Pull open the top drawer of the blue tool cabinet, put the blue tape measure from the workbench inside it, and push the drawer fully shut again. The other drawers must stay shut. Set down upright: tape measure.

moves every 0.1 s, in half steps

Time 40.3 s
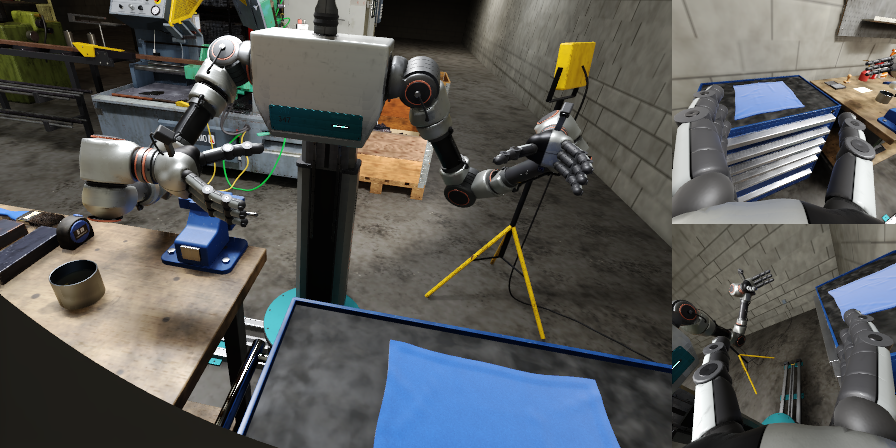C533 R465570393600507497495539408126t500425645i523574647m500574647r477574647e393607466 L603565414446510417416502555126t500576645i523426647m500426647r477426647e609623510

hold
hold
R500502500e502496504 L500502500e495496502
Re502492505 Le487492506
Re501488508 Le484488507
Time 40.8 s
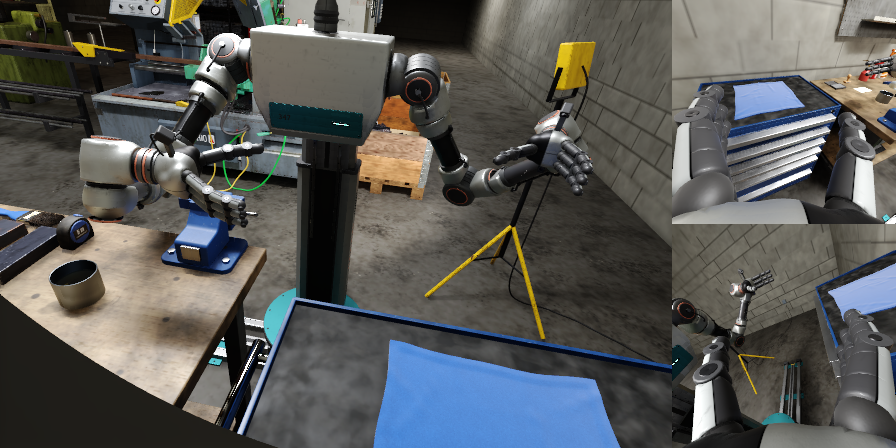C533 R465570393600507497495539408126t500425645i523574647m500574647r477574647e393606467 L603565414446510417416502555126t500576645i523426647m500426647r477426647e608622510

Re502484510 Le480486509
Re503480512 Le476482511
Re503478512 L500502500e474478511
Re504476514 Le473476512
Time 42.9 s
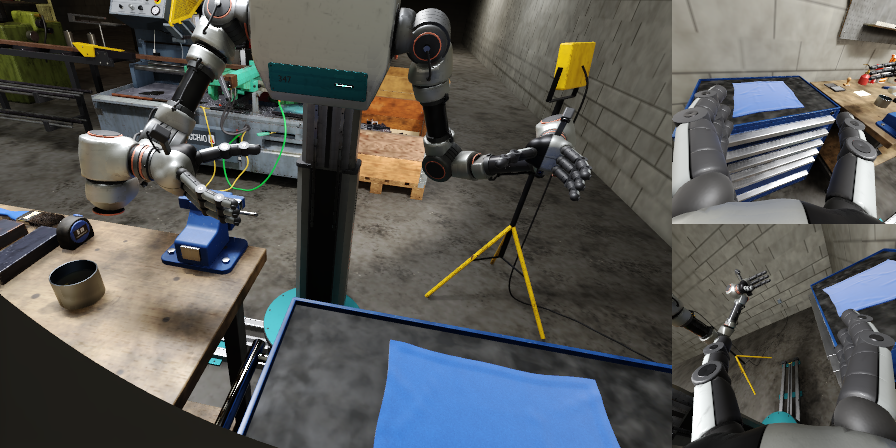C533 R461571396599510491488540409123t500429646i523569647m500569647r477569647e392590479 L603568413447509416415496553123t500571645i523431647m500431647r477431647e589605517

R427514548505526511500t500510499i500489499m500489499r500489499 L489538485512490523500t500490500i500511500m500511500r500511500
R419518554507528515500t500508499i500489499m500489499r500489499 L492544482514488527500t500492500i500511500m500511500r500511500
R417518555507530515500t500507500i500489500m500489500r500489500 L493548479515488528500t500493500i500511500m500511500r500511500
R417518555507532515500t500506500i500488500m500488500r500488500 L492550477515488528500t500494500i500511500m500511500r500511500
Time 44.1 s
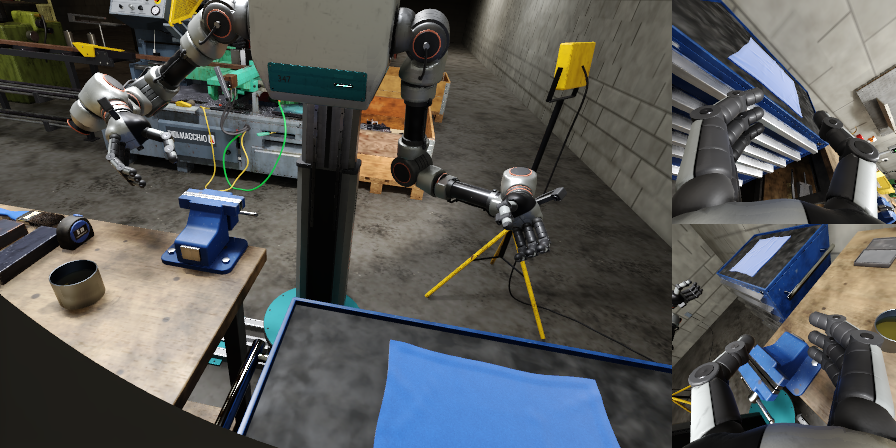C533 R406584430561545435421534449061t500457645i523536647m500536647r477536647e359577548 L598599399465508407431430519056t500543645i523469647m500469647r477469647e565611515

R418520552507532516500t500511499i500493499m500493499r500493499 L492548477515488528500t500488500
R418518552507532516500t500504500i500499500m500499500r500499500 L492548477515488528500t500497499i500503499m500503499r500503499
R418520552507532516500t500508499i500497500m500497500r500497500 L492546477515486528500t500489498i500507498m500507498r500507498
R419522549507534516500t500501500i500503500m500503500r500503500 L492544477515486528500t500497500i500500499m500500499r500500499
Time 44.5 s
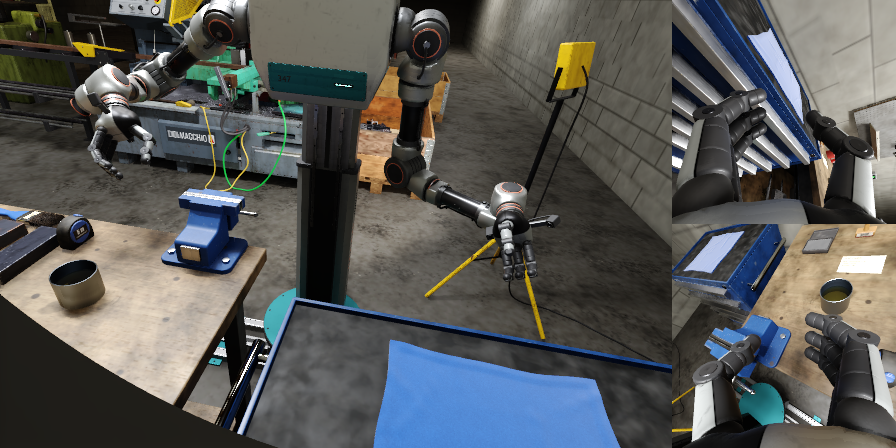C533 R390588440541553426409527469052t500463645i523532646m500532646r477532646e361569567 L596608394470511405445417507046t500535645i523472647m500472647r477472647e560612513

R420526547507534515500 L491546475516488530500t500494499i500502500m500502500r500502500
R425530542507532515500 L493544475516488530500t500499501i500497501m500497501r500497501e479502479
R430534535507532516500i500501500m500501500r500501500 L493542475515488528500e479502477
R436542524507534516500e535518524 L492542473515488528500
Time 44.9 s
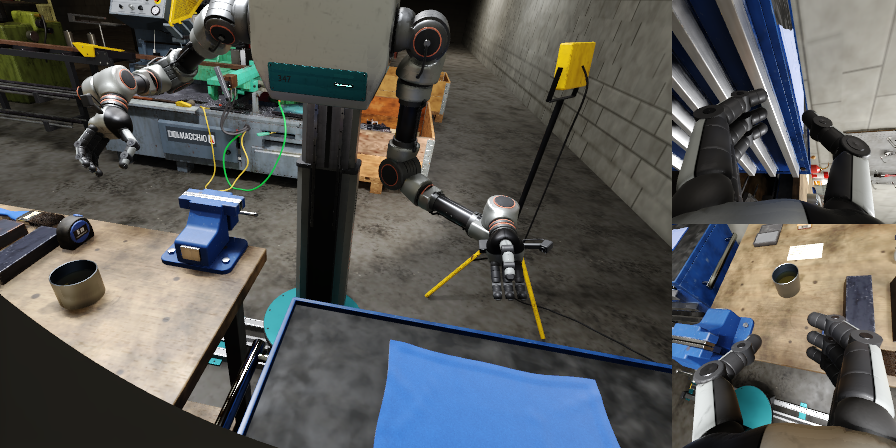C533 R370594450512561422401515496053t500464645i523535646m500535646r477535646e368567579 L595619388477517404468406491041t500531645i523472646m500472646r477472646e556612508

R445550514507534516500 L492540473515488528500
R458556504507532515500 L495534474514488527500i500499500m500499500r500499500
R471556493506528513500 L497530477512490523500
R484550488505522511500 L497524484510492517500
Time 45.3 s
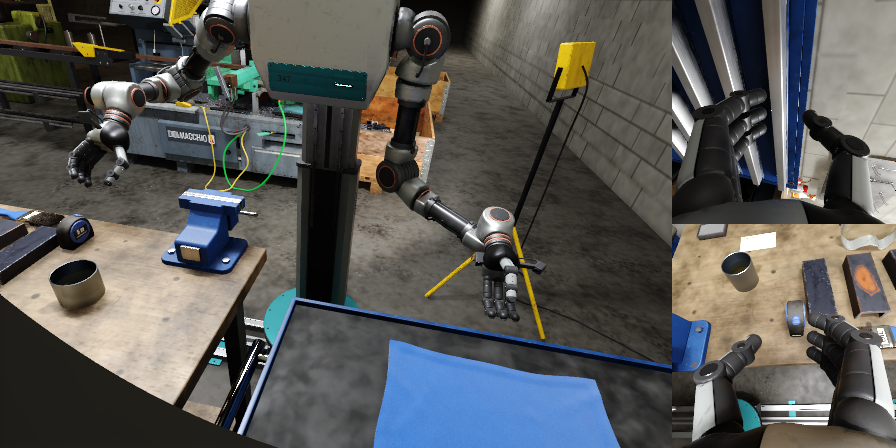C533 R360606452487564424402504520053t500464645i523535646m500535646r477535646e375575579 L593627383481522404489403480042t500531645i523471646m500471646r477471646e554612504

R493540485505516506500 L497516488508494512500
R498522490503510503500
L499502498
hold
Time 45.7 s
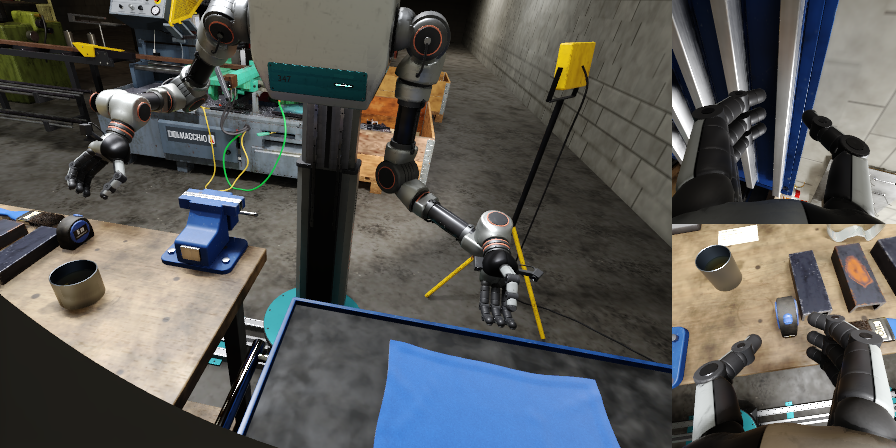C533 R359611450479565427404500527053t500464645i523535646m500535646r477535646e378581575 L593629381482524405495403476042t500531645i523471646m500471646r477471646e553612503

hold
hold
R493520490500498500500 L499506483495500502500
R486538478500496500500 L495512465486500504500
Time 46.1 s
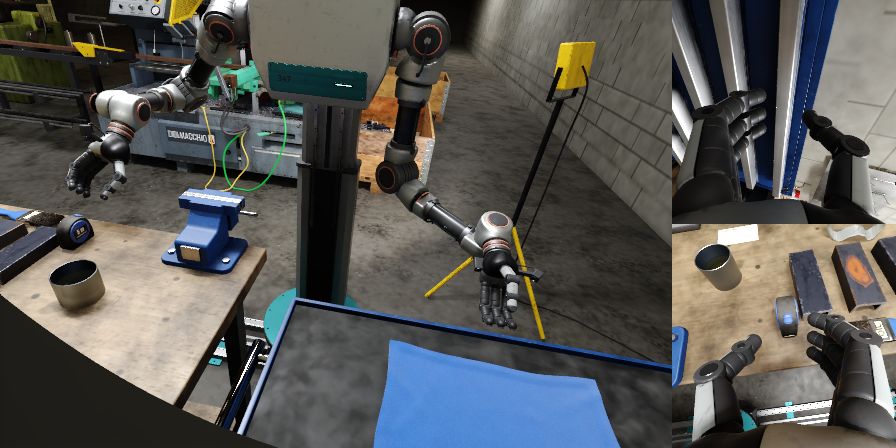C533 R358613449480565427404500527053t500464645i523535646m500535646r477535646e378581574 L593630380482522404496402478042t500531645i523471646m500471646r477471646e553612501

R484544468500496500500 L490516452484500503500
R484542463 L487516447484500503500e482496440
R487536466500498500500 L490512452490500502500
R492530468 L494508461496500500500
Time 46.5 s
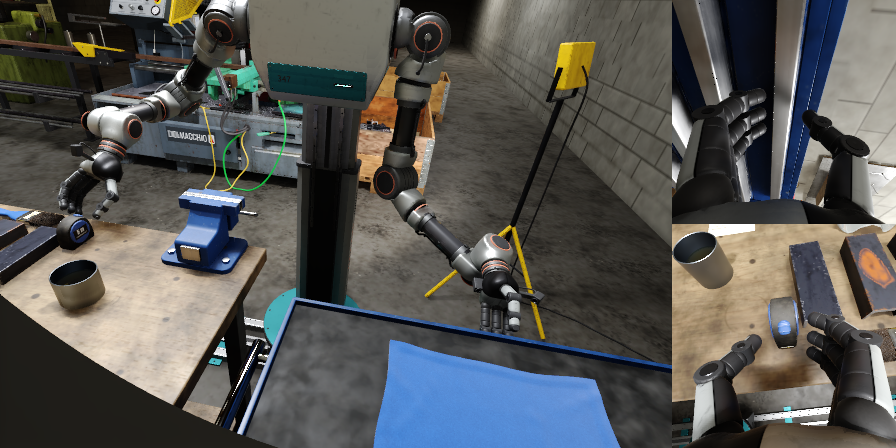C533 R355622442481565426403500524053t500464645i523535646m500535646r477535646e375584568 L591633369481511402498401489042t500531645i523471646m500471646r477471646e550612489

R494526472 L495504469
R494522476 L495502474
R496512486 L495502485
L498500495
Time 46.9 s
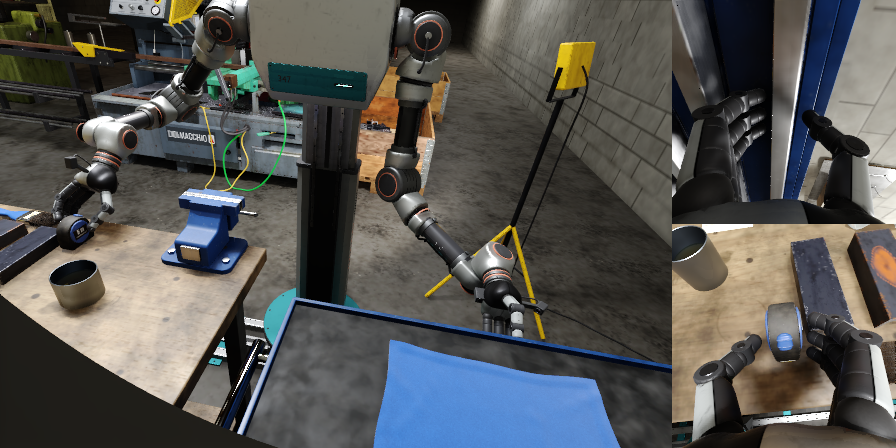C533 R354626437482565426403500524053t500464645i523535646m500535646r477535646e374586562 L590633363481510402498401490042t500531645i523471646m500471646r477471646e551611485

hold
hold
hold
Rt500502500i500498500m500498500r500498500 Lt500497500i500503500m500503500r500503500
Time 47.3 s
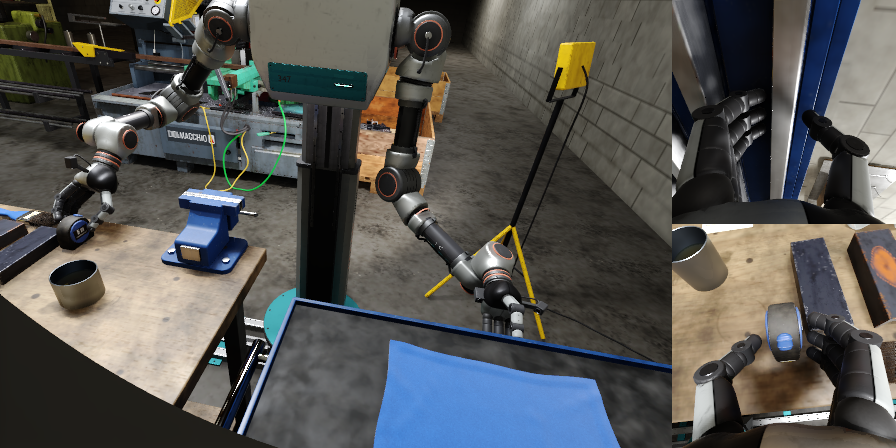C533 R354626437482565426403500524053t500464645i523535646m500535646r477535646e374586562 L590633363481510402498401490042t500531645i523471646m500471646r477471646e551611485

Rt500505500i500495500m500495500r500495500 Lt500495500i500505500m500505500r500505500
Lt500495500
Rt500505500i500495500m500495500r500495500 Lt500495500i500505500m500505500r500505500
Rt500505500i500496500m500496500r500496500 Lt500495500i500505500m500505500r500505500
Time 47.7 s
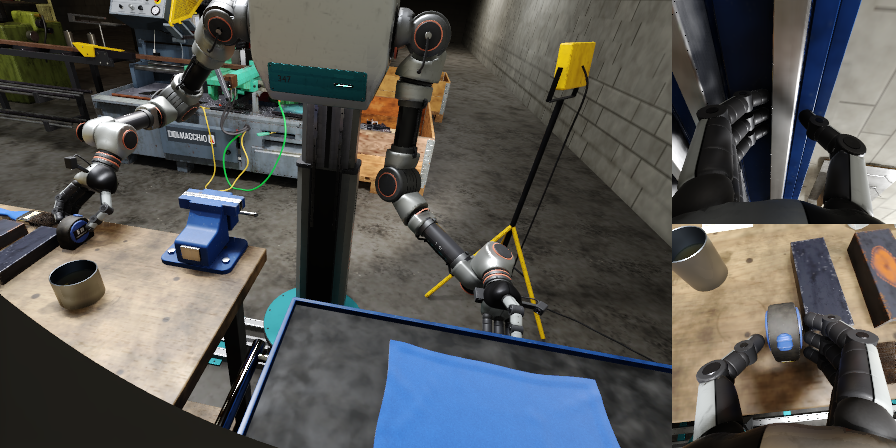C533 R354626437482565426403500524045t500468645i523530646m500530646r477530646e374586562 L590633363481510402498401490033t500526645i523476646m500476646r477476646e551611485

Rt500505500i500496500m500496500r500496500 Lt500495500i500505500m500505500r500505500
Rt500505500i500496500m500496500r500496500 Lt500495500i500505500m500505500r500505500
Rt500505500i500496500m500496500r500496500 Lt500495500i500505500m500505500r500505500
Rt500504500i500496500m500496500r500496500 Lt500495500i500505500m500505500r500505500
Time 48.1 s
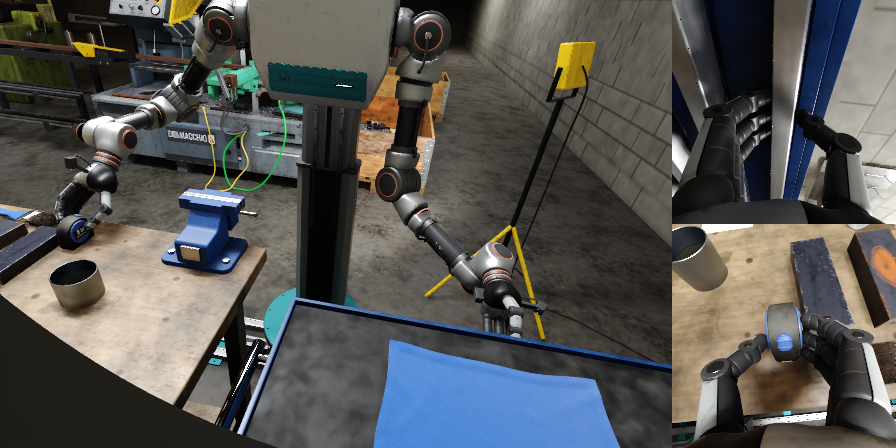C533 R354626437482565426403500524036t500473645i523526646m500526646r477526646e374586562 L590633363481511402498401490023t500522645i523481646m500481646r477481646e551611485

Rt500504500i500496500m500496500r500496500 Lt500495500i500505500m500505500r500505500
Rt500504500i500496500m500496500r500501500 Lt500501500i500505500m500505500r500505500
Rt500504500i500496500m500496500 Lt500501500i500505500m500505500r500505500
Rt500499500i500499500m500501500 Li500505500m500505500r500505500
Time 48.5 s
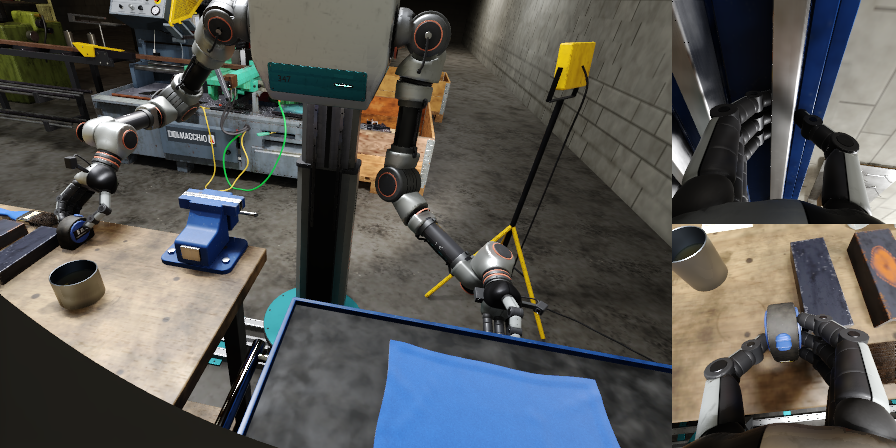C533 R354626437482565426403500524029t500476645i523523646m500523647r477525646e374586562 L590633363481510402498401490016t500520645i523487647m500487647r477487647e551611485

Rt500510497i500495499m500495499r500494499 Li500505500m500505500r500505500
Rt500521492i500490497m500489497r500487497 Lt500493498i500502499m500502499r500502499
Rt500529487i500485495m500484495r500483496 Lt500482493i500507497m500507497r500507497
Ri500485495 Lt500472487i500512494m500512494r500512494
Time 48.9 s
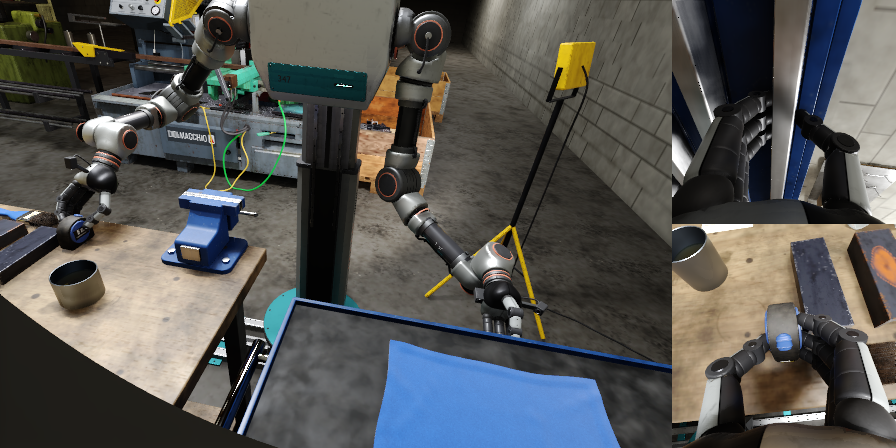C533 R354626437482565426403500524027t500478644i523522646m500522646r477523646e374586562 L590633363481510402498401490012t500519645i523489647m500489647r477489647e551611485

Rt500528487i500484495m500483495r500484496 Lt500471485i500514493m500514493r500514493
R500496500t500527487r500484495 L501502506i500515494m500515494r500515494
R500478500 L504504524i500514494m500514494r500514494
R500454500 L508504542t500474487
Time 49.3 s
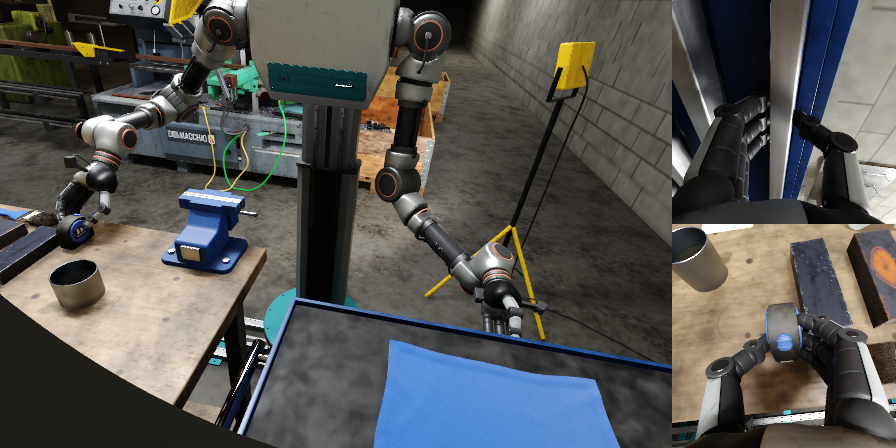C533 R354625436481565427403500524026t500479644i523521646m500522647r477523646e374586562 L590633364481509402498400491008t500516644i523491646m500491646r477491646e551611485

R504432500 L512502560
R512416501498496501500 L514504570e490504551
R518404496498494501500 L515504572
R526402489500492500500e467478480 L514504570
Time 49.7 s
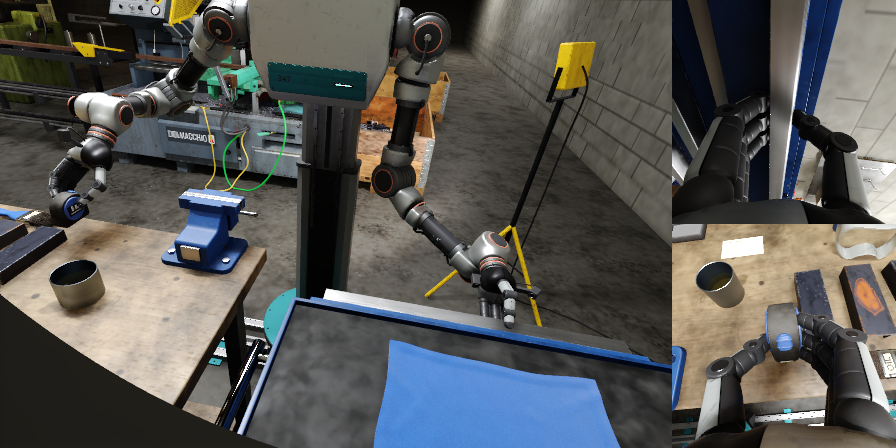C533 R356608436483565426403500522026t500479644i523521646m500522647r477523646e369581562 L592633377481509402498400491007t500516644i523491646m500491646r477491646e549612495

R543408479500488500500e466484467 L514504570
R560420473500486500500e467486456 L516504574
R578440469500486500500 L515504577
R589460465500486500500 L515504579
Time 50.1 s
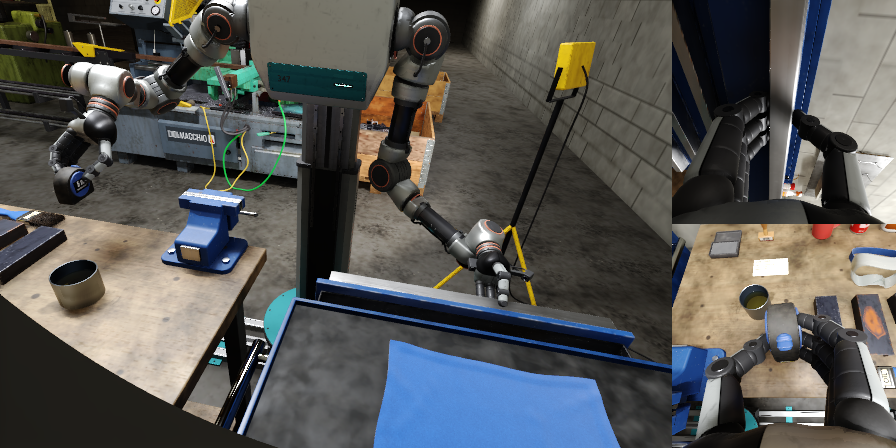C533 R369591430490565425401500513026t500479644i523521646m500522647r477523646e362579553 L595633391481509402498400491007t500516644i523491646m500491646r477491646e548612506

R595476462500484500500 L516504576
R597486461499484498500e503524429 L516504576
R598492459499486498500e517534425 L516504576e509490568
R598492460498486501500e522534422 L515504577e520486579
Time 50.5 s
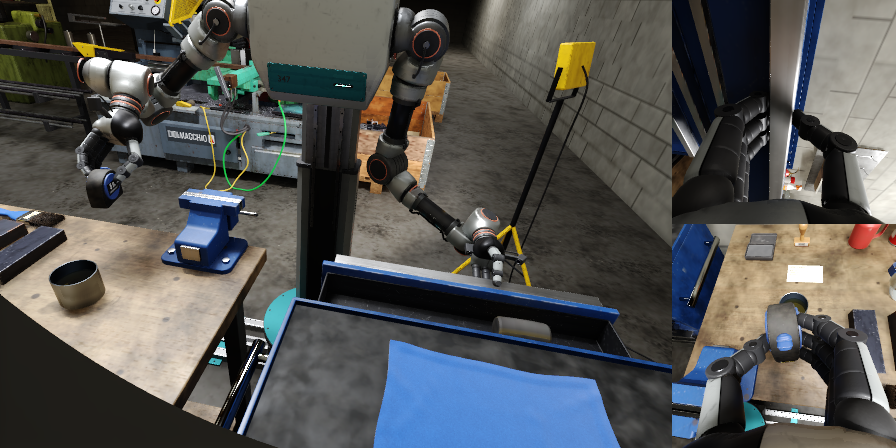C533 R390588421498565424400500502026t500479644i523521646m500522647r477523646e362584536 L598633407481509402498400491007t500516644i523491645m500491645r477491645e548611518

R599494462498484501500e529532422 L515504577e519482577
R600496464500484500500e535534421 L516504574e517482571
R598496465500486500500e542532422 L512504562e517482563
R599498467499486498500e546528427 L510504546e511484545
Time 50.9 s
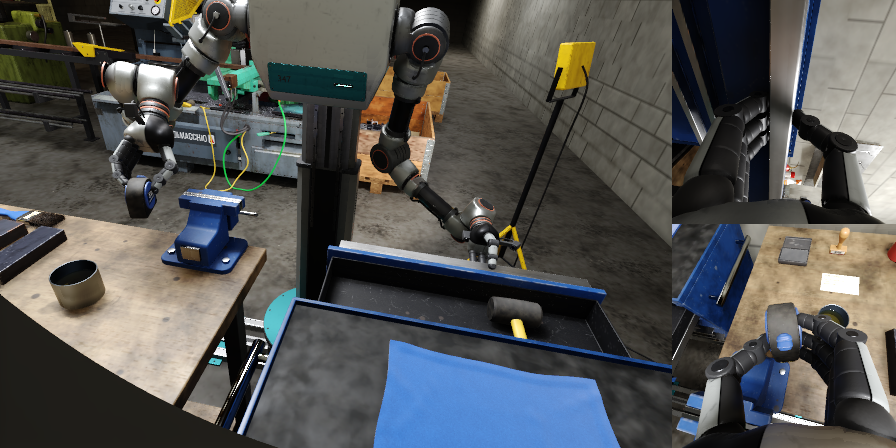C533 R409587414505565424400499493026t500479644i523521646m500522647r477523646e370591519 L600633420481509402498400491007t500516644i523491645m500491645r477491645e551607532

R602500468499484498500e550526431 L507504525e506490524
R603502470500484500500e554524434 L503504512
R601502472500486500500e556520438
R603504476499486498500e558518443
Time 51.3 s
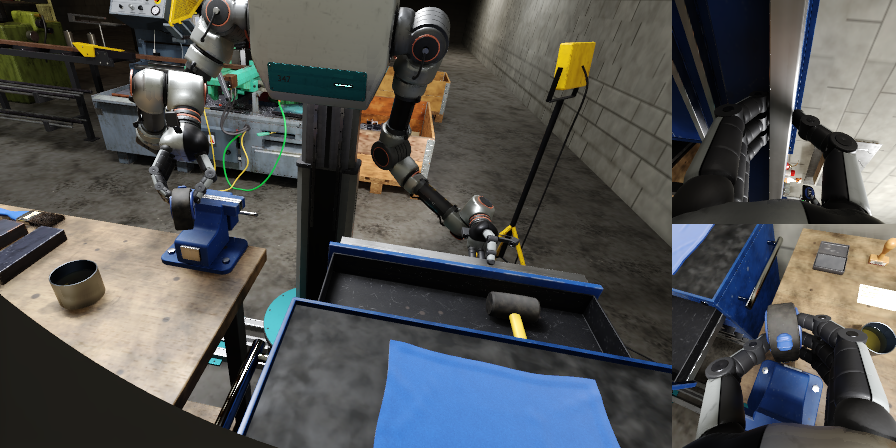C533 R434588406514565426402499481026t500479644i523521646m500522647r477523646e382596504 L601633424481509402498400491007t500516644i523491645m500491645r477491645e552606534

R604504478499486498500e560516447
R603506480500486500500e561514451
R602506483500486500500e562510457
R602508483500486500500e562508462
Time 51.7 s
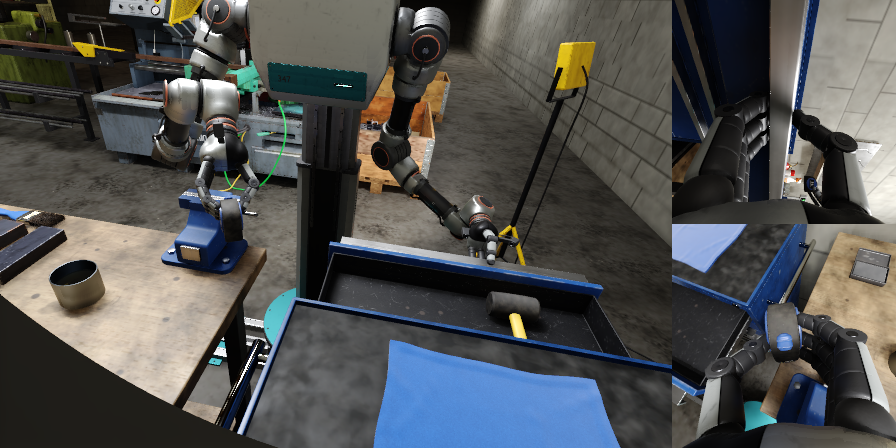C533 R457589401522565428404500470026t500479644i523522647m500522647r477523646e396599493 L601633424481509402498400491007t500516644i523491645m500491645r477491645e552606534

R603510485499486498500e562506463
R604510487499486498500e561506466
R604510488500486500500e562502468
R604510488500488500500e548490461
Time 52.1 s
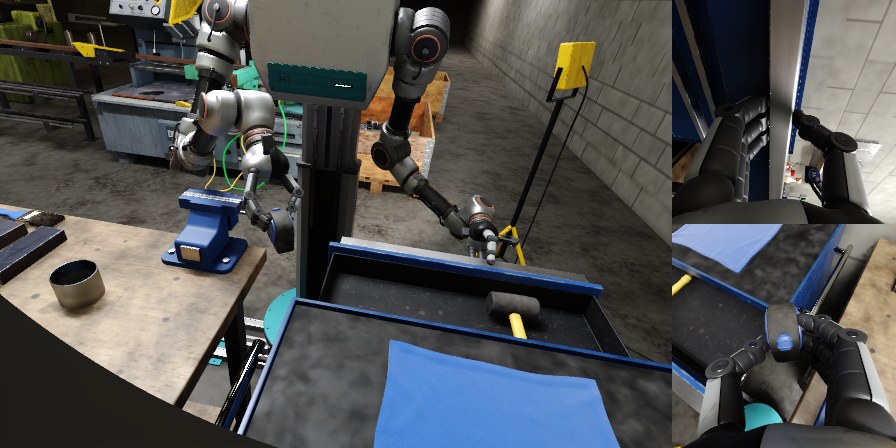C533 R480592398530565430408500461026t500479644i523522647m500522647r477523646e410600484 L601633424481509402498400491007t500516644i523491645m500491645r477491645e552606534

R603512491499488498500e531478451
R603514491499486498500e524472446
R603514489499486498500e531470447
R601512490499486498500e541472453
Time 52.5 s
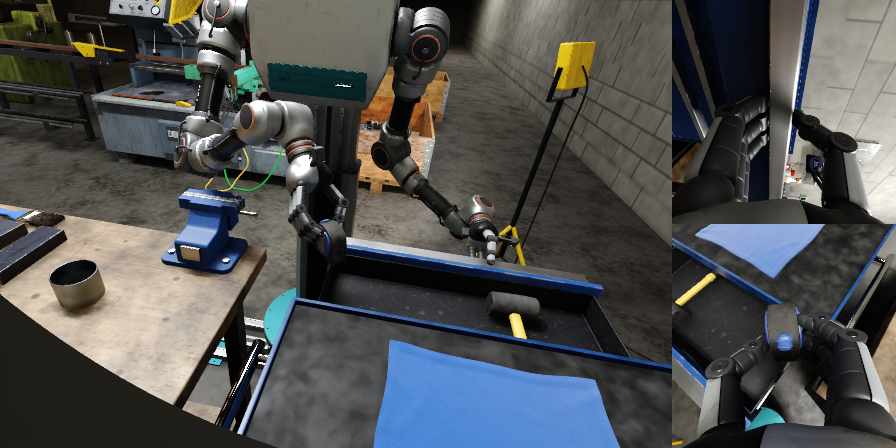C533 R503595395536565433412500452026t500479644i523522647m500522647r477523646e418594473 L601633424481509402498400491007t500516644i523491645m500491645r477491645e552606534

R593512493500488500500e545476463
R584510493500488500500e545480469
R565506493499490498500e537484479
R542504496e526490489
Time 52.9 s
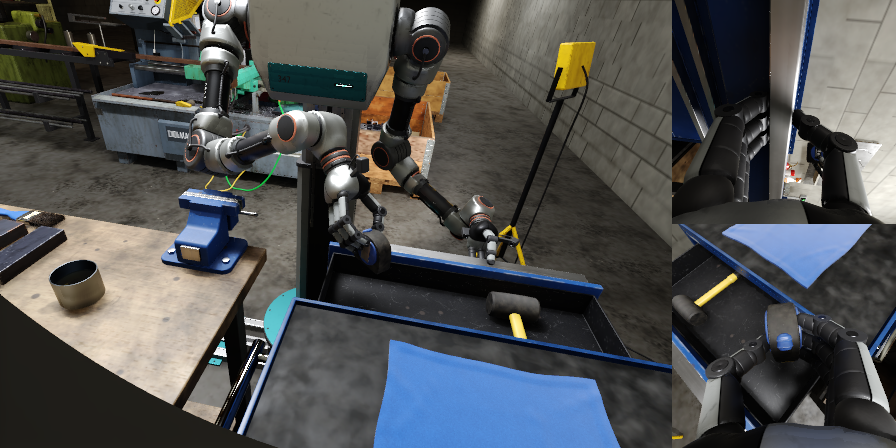C533 R521598393541565436416499445026t500479644i523522647m500522647r477523646e428590466 L601633424481509402498400492007t500516644i523491645m500491645r477491645e552606534

R520502500
R504500500500498500500
hold
hold
